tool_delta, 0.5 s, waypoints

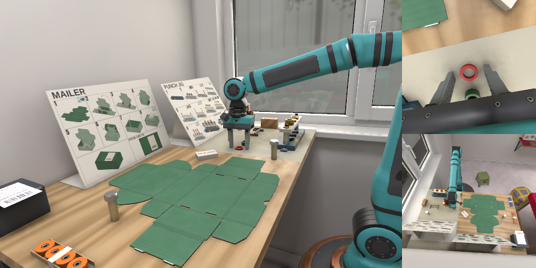R 130 317 929, 0 100 0, -87 0 50, 55. Camera 331, -2 27 96, 100 7 0

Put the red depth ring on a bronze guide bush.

R500500500500500500467
